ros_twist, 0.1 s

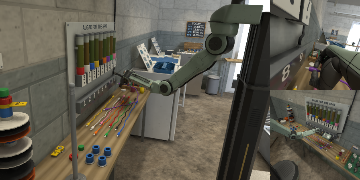R 734 -486 871, 45 -35 -82, -8 -93 35, 1, tips 22 41 129, 25 68 131, 8 54 76, -14 51 68. Camera 252 1183 1400, 20 -93 -31, -97 -23 5

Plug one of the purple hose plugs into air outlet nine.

twist: {linear: {x: 0.019, y: 0.002, z: 0.009}, angular: {x: -0.04, y: -0.12, z: 0.00}}
gripper: {position: 0.000}
thumb: {thumb_x: 0.000, thumb_y: 0.000, thumb_z: 0.000}
index: {index_x: 0.000, index_y: 0.000, index_z: 0.000}
middle: {middle_x: 0.000, middle_y: 0.000, middle_z: 0.000}
ring: {ring_x: 0.000, ring_y: 0.000, ring_z: 0.000}
